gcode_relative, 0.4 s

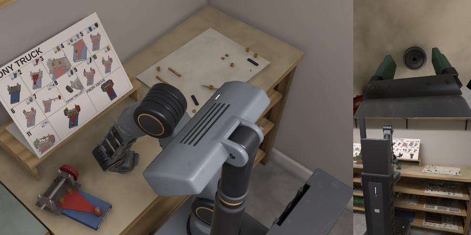R 445 -3 48, 29 -48 -83, -86 -51 0, 84. Base. Camera -219 485 1186, 43 -49 -76, -75 -66 0

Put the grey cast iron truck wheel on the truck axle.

G91 G1 X0.2 Y-2.5 Z1.3
